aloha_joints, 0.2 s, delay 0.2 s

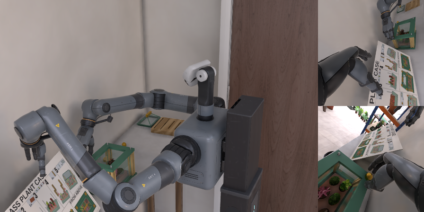R joints 87 23 -62 84 101 -66 -22, 515 189 172, 1 0 -100, -13 99 0, 35, tips 16 21 124, 26 73 125, 6 73 125, -13 40 66. L joints 12 86 34 92 109 -103 -25, 450 500 334, 1 -1 -100, -76 64 -1, 96, tips 17 13 122, 29 -106 123, 6 -107 125, -18 -107 121. Torso joints 574. Camera -452 1289 1015, 44 -81 -39, -88 -47 -3
[0.214, 1.501, 0.588, 1.605, 1.899, -1.794, -0.442, 1.00, 0.017, 0.013, 0.122, 0.029, -0.106, 0.123, 0.006, -0.107, 0.125, -0.018, -0.107, 0.121, 1.522, 0.408, -1.077, 1.468, 1.763, -1.152, -0.387, 0.37, 0.016, 0.021, 0.124, 0.026, 0.073, 0.125, 0.006, 0.073, 0.125, -0.013, 0.040, 0.066, 0.574]

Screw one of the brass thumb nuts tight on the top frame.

[0.214, 1.501, 0.588, 1.605, 1.898, -1.794, -0.442, 1.00, 0.017, 0.013, 0.122, 0.029, -0.106, 0.123, 0.006, -0.107, 0.125, -0.018, -0.107, 0.121, 1.521, 0.405, -1.078, 1.464, 1.764, -1.153, -0.389, 0.27, 0.017, 0.026, 0.124, 0.025, 0.066, 0.125, 0.006, 0.067, 0.125, -0.013, 0.040, 0.066, 0.574]
